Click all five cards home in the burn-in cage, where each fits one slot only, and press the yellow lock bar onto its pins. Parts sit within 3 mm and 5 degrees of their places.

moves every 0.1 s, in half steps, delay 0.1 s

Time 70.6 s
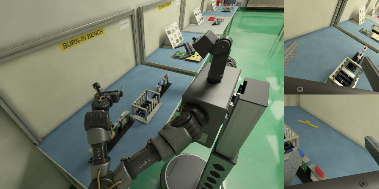C538 R565626544403521486478458588110e668653522 L452615416504521598599490498110e457640301

hold
R500494500 L500494500
R500482500e500482500 L500482500e500482500
R500466500e500464500 L500466500e500464500
R500452500e500452500 L500450498e500452500
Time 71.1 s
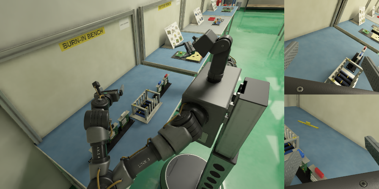C538 R565623544403521486478458588110e668651522 L452613416504521598599490498110e456639301

R502444498e500448504 L500444498e498448504
R500446498e500450504 L500446500e498450504
R500454500e500456502 L500456502e500456502
R500458502e500458500 L500458500e500458500
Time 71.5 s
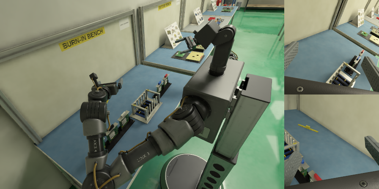C538 R565613543403521486478458588110e668641523 L452602416504521598599490498110e456629301

R500462500e500460498 L500462500e502460498
R500470498e500466494 L500470498e504464494
hold
R500498500 L500498500
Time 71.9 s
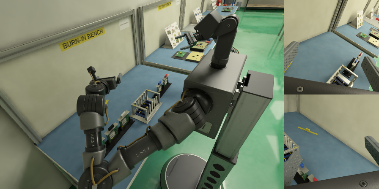C538 R565606544403521486478458588110e668633522 L452595416504521598599490498110e456621301

hold
hold
hold
hold
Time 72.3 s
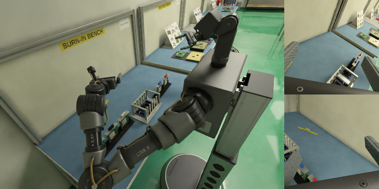C538 R565606544403521486478458588110e668633522 L452596416504521598599490498110e457620301

B498500495
B494500484
B488500469
R508498500 L506498500 B482501455
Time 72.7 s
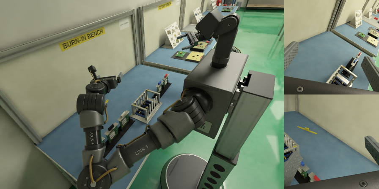C538 R570606543403521489481458589110e671633520 L453596419507521598599489495110e456620302

R510498498 L508496500 B478501443
B474502434
R502500498 L502498500 B471502427
B470502424
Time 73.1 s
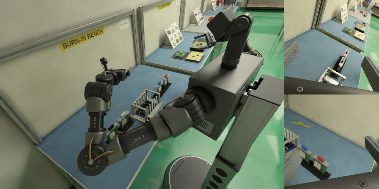C538 R605606538402521506496458591110e697633500 L468595436524521595597490478110e451620319

R502498498 B471502425
B471502427
B474502433
B477501442
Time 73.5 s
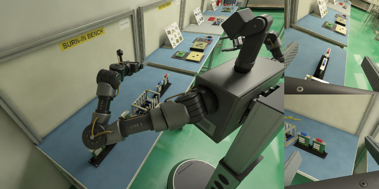C538 R646606523406521526516458589110e728633466 L490595452543521588590490458110e448620342

R496500500 B482501454
B487501467
R494500502 L494502500 B493500482
R494500504
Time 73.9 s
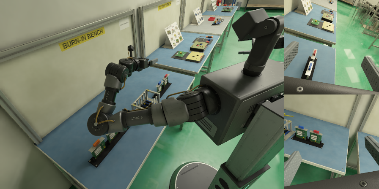C538 R667606510410521538527458587110e743633440 L504595459554521582584490447110e449620358

hold
R496500504
hold
hold
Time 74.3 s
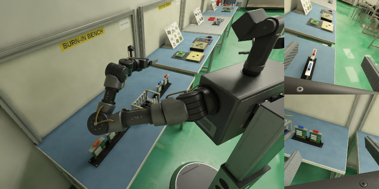C538 R667606511410521538527458587110e744633439 L504596460554521582584490447110e449620358

hold
hold
L498500500
hold
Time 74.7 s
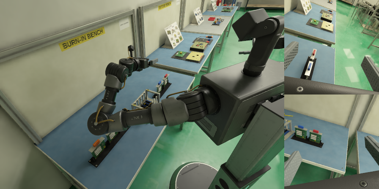C538 R667606510410521538527458587110e744633439 L504595460554521582584490447110e449620358

hold
L503516516496500504500
L506538534492500508496
L509562559485500511500
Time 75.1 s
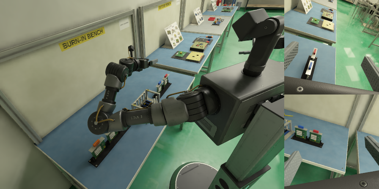C538 R667606510410521538527458587110e744633439 L504597461554523581584490447110e449620359

L510576573481500515493
L512584579479502519500
L512586579479500519497
L512588579479500519500
